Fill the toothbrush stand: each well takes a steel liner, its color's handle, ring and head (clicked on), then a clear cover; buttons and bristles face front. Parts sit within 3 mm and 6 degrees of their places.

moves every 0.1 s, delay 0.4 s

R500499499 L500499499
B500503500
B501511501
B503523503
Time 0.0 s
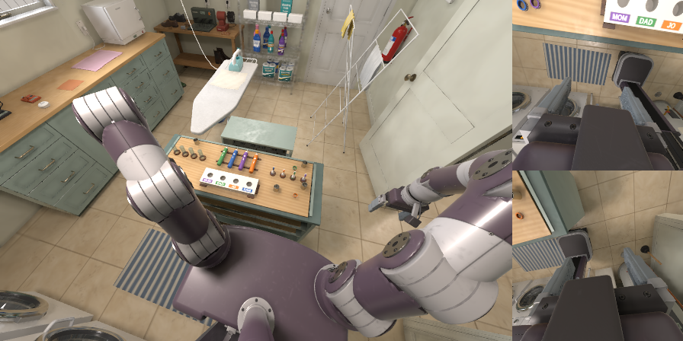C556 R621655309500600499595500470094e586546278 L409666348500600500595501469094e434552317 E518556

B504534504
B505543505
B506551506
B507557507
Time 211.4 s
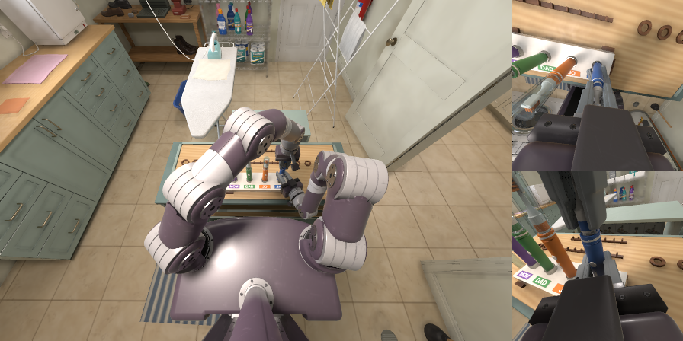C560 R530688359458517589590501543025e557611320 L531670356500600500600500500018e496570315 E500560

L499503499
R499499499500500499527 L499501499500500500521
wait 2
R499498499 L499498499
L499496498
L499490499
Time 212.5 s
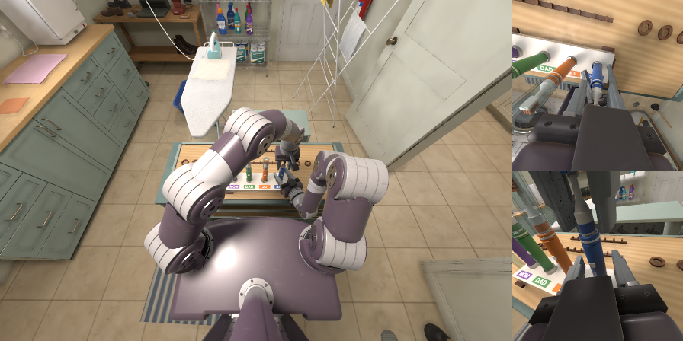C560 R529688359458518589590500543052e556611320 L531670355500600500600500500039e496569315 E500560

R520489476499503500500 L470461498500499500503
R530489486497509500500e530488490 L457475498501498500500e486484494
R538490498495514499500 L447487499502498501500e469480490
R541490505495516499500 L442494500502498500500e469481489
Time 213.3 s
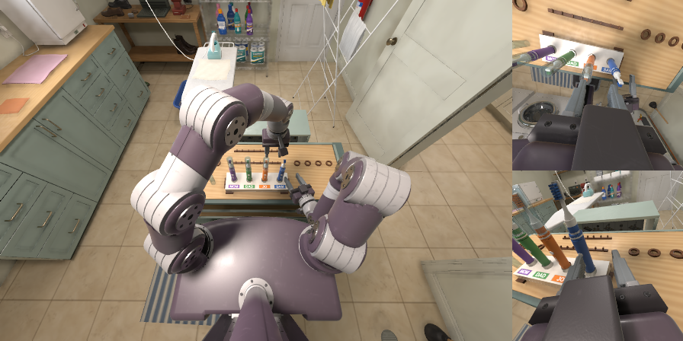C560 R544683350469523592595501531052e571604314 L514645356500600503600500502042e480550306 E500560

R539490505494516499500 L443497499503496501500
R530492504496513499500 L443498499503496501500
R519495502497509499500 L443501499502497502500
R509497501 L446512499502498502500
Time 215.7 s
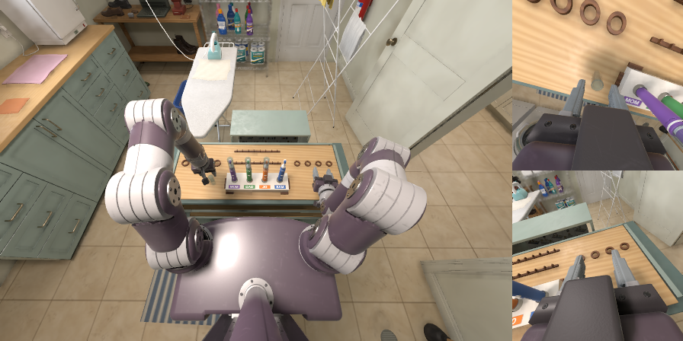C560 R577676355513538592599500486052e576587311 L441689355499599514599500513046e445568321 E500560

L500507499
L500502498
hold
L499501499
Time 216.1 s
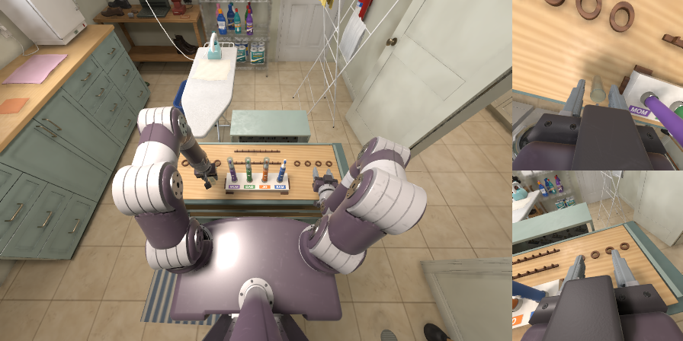C560 R577676355513538592599500486052e576587311 L441698355499599513599500513046e445577326 E500560

L499501499500500500494
hold
hold
hold
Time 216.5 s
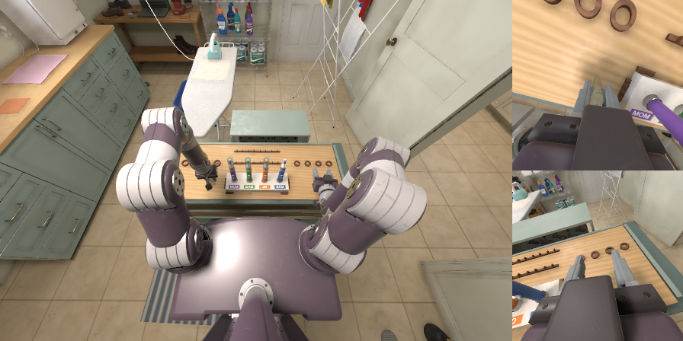C560 R577676355513538592599500486052e576587311 L441701355498599514599500513025e444578328 E500560

L500493499
L500484499
L504469499
L508457499500501500500
L510451499499502500500
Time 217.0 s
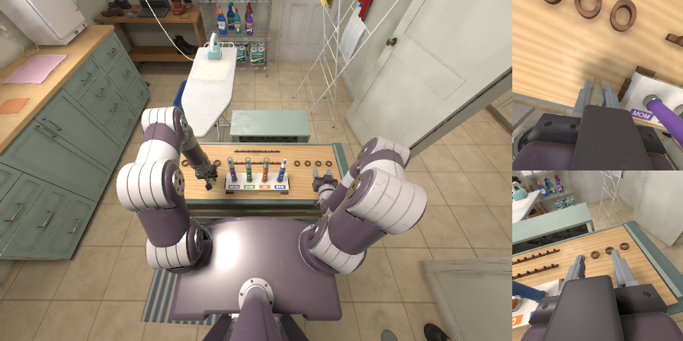C560 R577676355513538592599500486052e576587311 L441701355498599514599500513025e444578328 E500560

L511450499
L512449500499502500500
L512449500
L511449500499502499500
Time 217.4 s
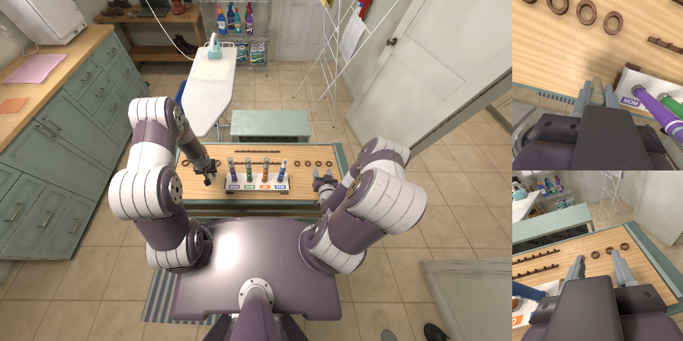C560 R577676354513538592599500486052e577587311 L443689355498599515599500512025e447567322 E500560

L512449499499503499500
L514449499499503500500
L517451500499504500500
L527458500499507499500
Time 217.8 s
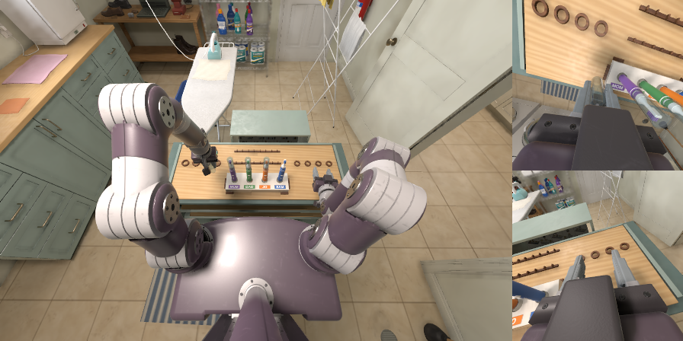C560 R577676355513538592599500486052e576587311 L449664355498599515600500510025e451551310 E500560

L538466500499510499500
L545476500499513500500
L549485499499515499500
L552494499499517499500
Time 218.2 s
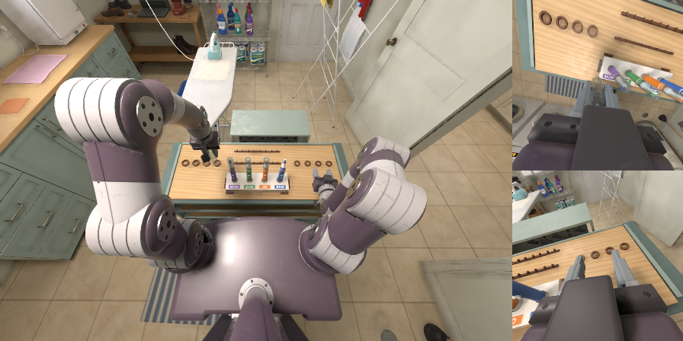C560 R577676355513538592599500486052e576587311 L454645355499599514600501505025e454540297 E500560

L553500499499518499500
L553502499500518499500
L552502499500518498500
L553502499500517498500
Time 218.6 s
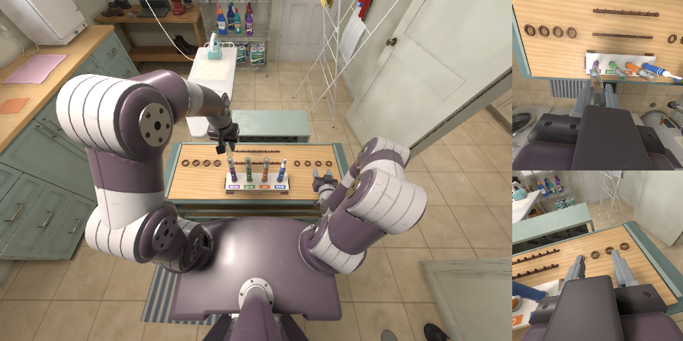C560 R577676355513538592599500486052e576587311 L473634355501599513599501486025e459538293 E500560

L553502499500516498500
L552503498501515499500
L551503498501514499500
L547504499501511498500
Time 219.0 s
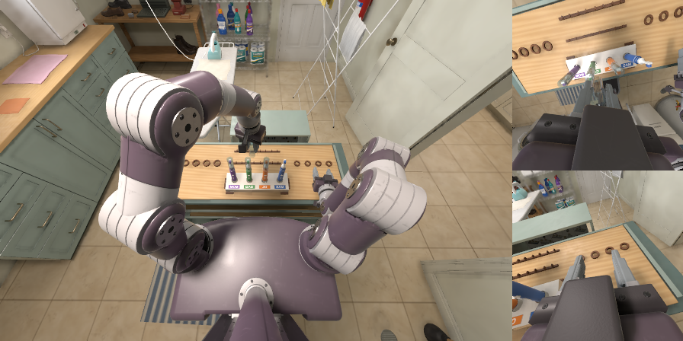C560 R577676355513538592599500486052e576587311 L499635355505599512591501457025e468540297 E500560

L539506499500508498500
L524509499500505499500
L510511499
L502508498
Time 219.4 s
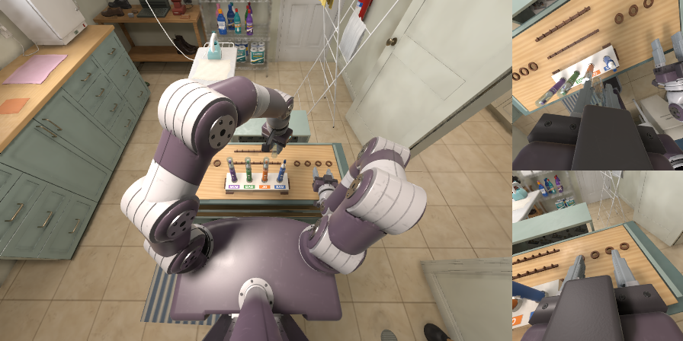C560 R577676355513538592599500486052e576587311 L521636356507599511579501439025e479545301 E500560

L500502498
hold
hold
L500503499
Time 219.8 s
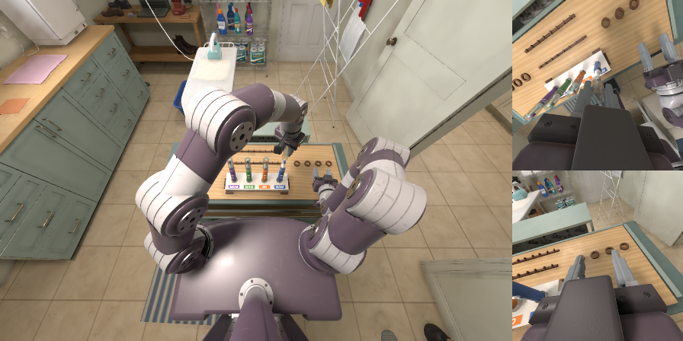C560 R577676355513538592599500486052e576587311 L530640356508599510576500435025e485550304 E500560

L501507498
L500510498
L499511499
L498515499
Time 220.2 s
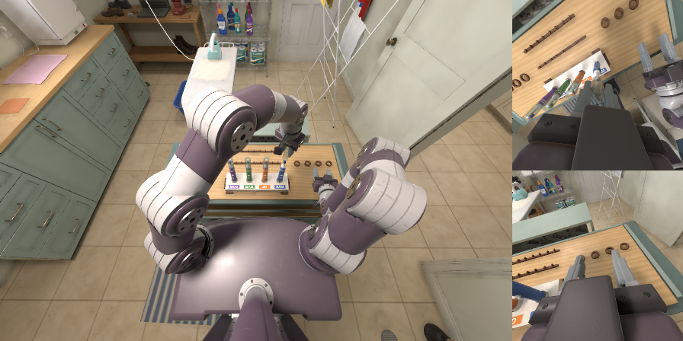C560 R577676355513538592599500486052e576587311 L531641356509599511576500435025e486551304 E500560

L499519499
L499519500
L499516501
L498514500
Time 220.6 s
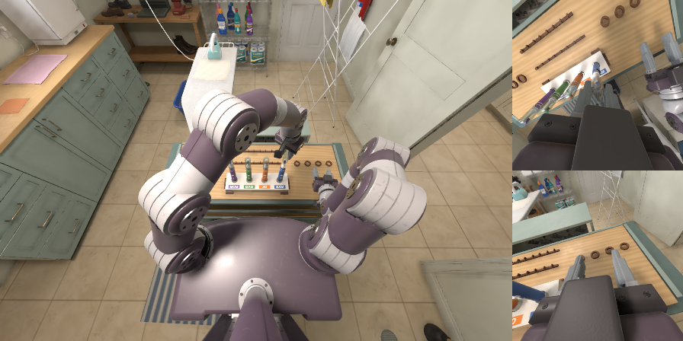C560 R577676355513538592599500486052e576587311 L531646355509599510576500435025e487553305 E500560

L499512499
L499513499
L499513499
L499511499
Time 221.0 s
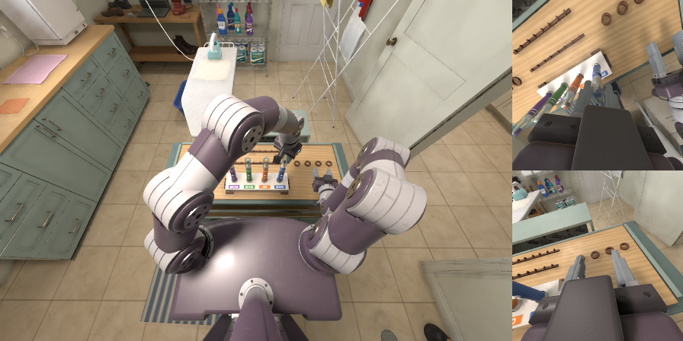C560 R577676355513538592599500486052e576587311 L531654356509599510576500435025e489556308 E500560

L499507499
L499503498
hold
hold
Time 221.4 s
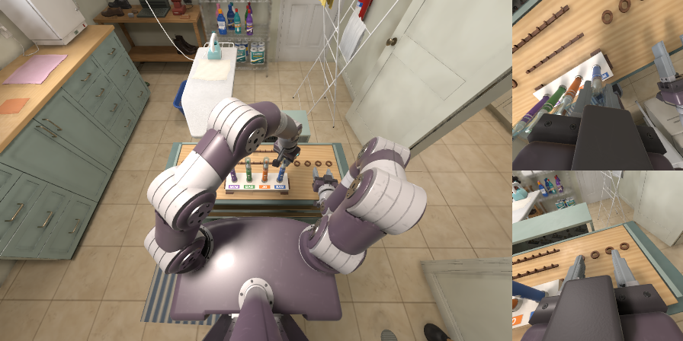C560 R577676355513538592599500486052e576587311 L531660356509599510576500435025e491560310 E500560

hold
L499499499
hold
hold
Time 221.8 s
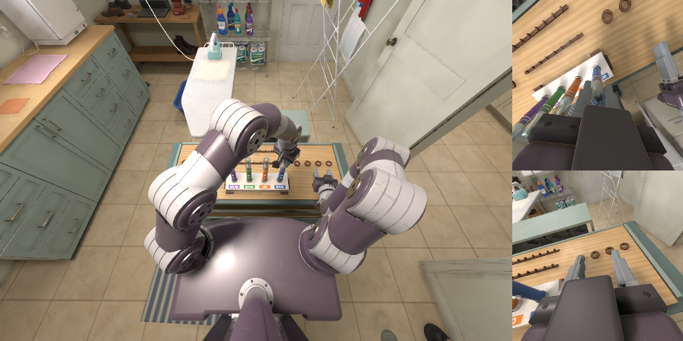C560 R577676355513538592599500486052e576587311 L532661356509599511576500435025e491561310 E500560

hold
L499499499500500500521
hold
hold
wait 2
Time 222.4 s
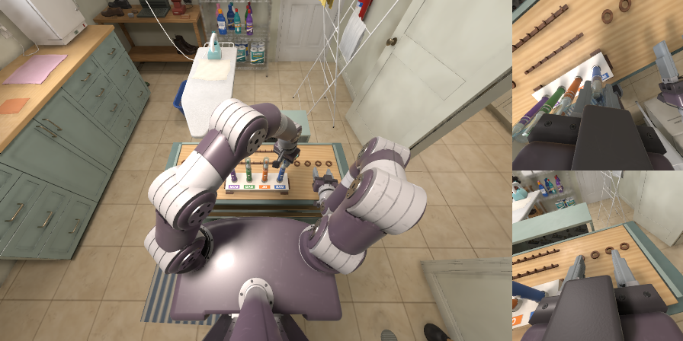C560 R577676355513538592599500486052e576587311 L531661356509599510576500435025e491560310 E500560

L499494499
L498487499
L498476499
L497466499
L487467499500499499500
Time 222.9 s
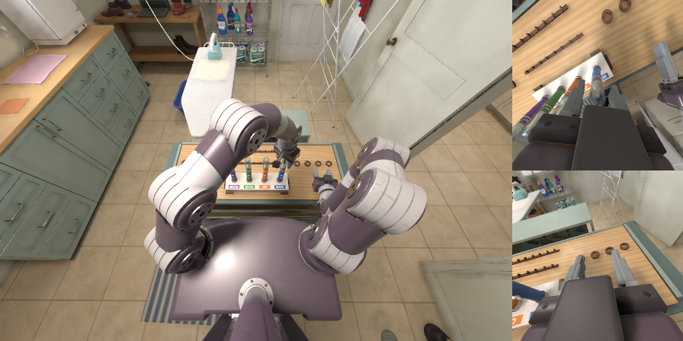C560 R577676355513538592599500486052e576587311 L532661356509599510576500435046e491561310 E500560

L474475500499497500500
L460486500498494500500
L451495501498492500497
L448498501498490501500
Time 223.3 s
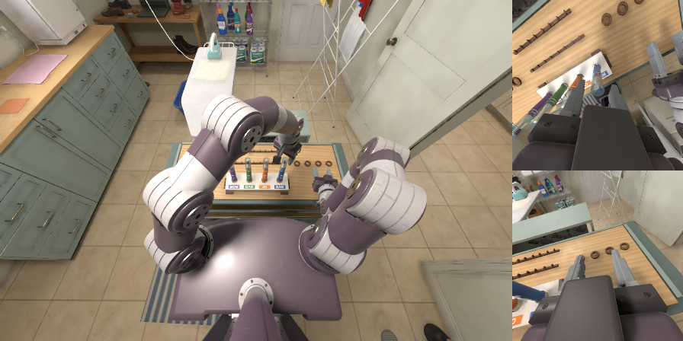C560 R577676355513538592599500486052e576587311 L531652356509599511576500435046e488555307 E500560

L447499500497489502500
L447500500497488502500
L447500500498488502500
L447500500497487502500
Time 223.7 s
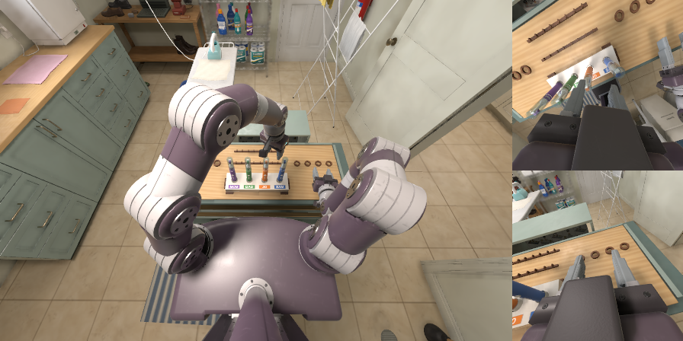C560 R577676355512538592599501486052e576587311 L518645356509599510580498440044e478548304 E500560

L446500500497486502500
L446500501497486502500
L447499501498487502500
L447499500498487502500
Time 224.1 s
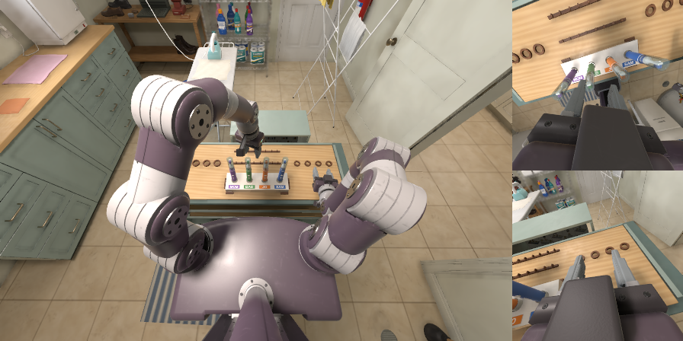C560 R577676355512538592599501486052e576587311 L493645357507600507590497456043e468545303 E500560

L447500500498488502500
L447500500498489502500
L447500501498489502500
L449502501499491503500
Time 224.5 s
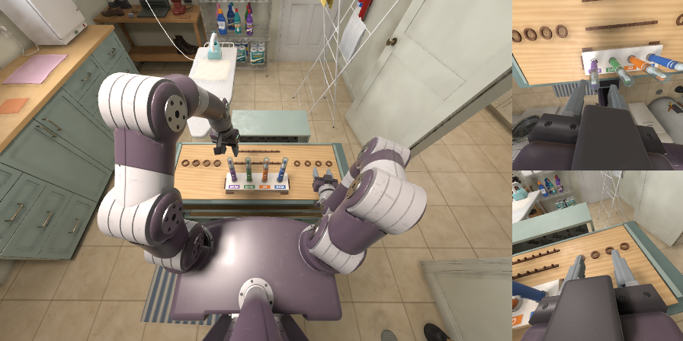C560 R577676355512538592599500486052e576587311 L470645357504600504597497475043e459543303 E500560

L452504500499493503500
L467508500499495502500
L483512499
L494510499500499501500
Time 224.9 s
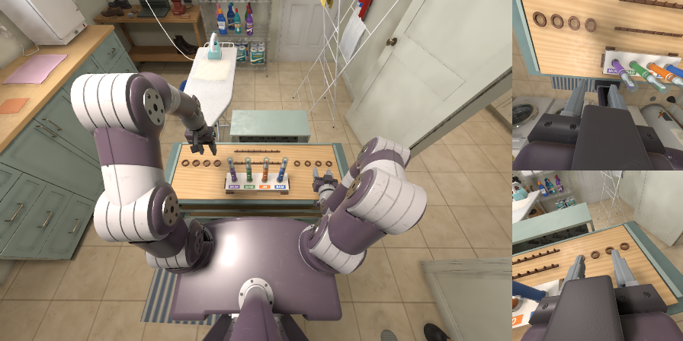C560 R577676355512538592599500486052e576587311 L447645358503600501600497493043e450544305 E500560

hold
hold
hold
hold
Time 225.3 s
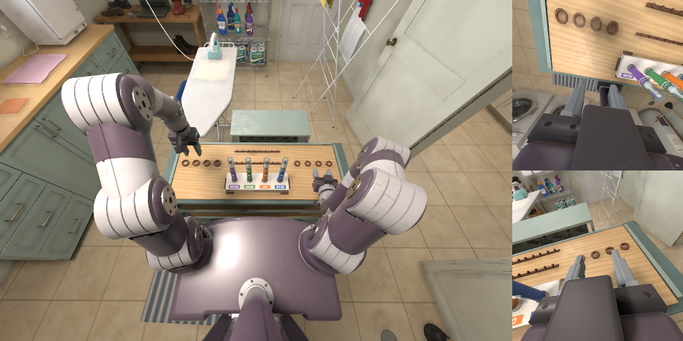C560 R577676355513538592599500486052e577587311 L433648358501600500600499500043e444546307 E500560

hold
hold
hold
hold
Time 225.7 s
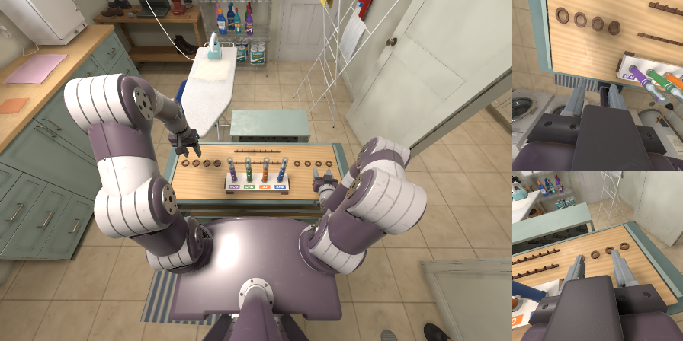C560 R577676355513538592599500486052e576587311 L432650358500600500600500501043e443547308 E500560

hold
hold
hold
hold
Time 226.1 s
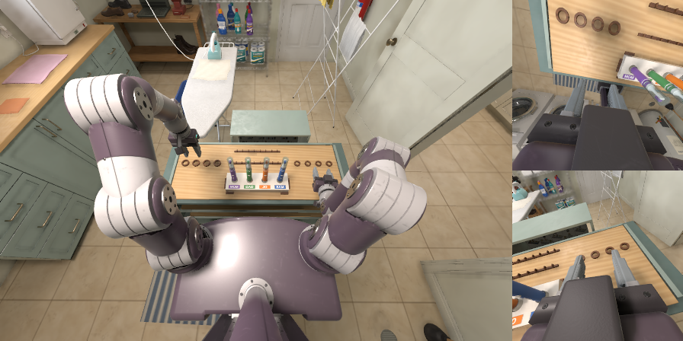C560 R577676355513538592599500486052e576587311 L432650358500600500600500501043e444547308 E500560

hold
hold
hold
hold
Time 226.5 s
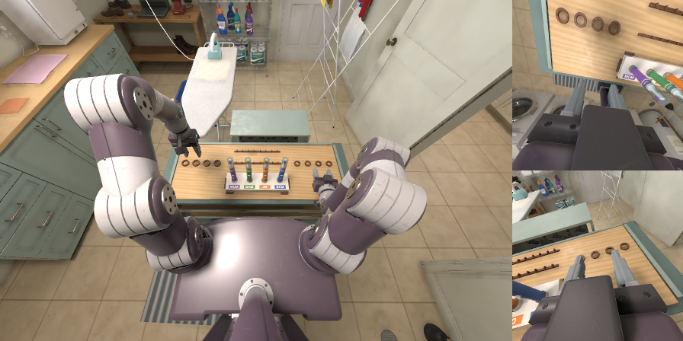C560 R577676355513538592599500486052e576587311 L432650358500600500600500501043e444547308 E500560

done
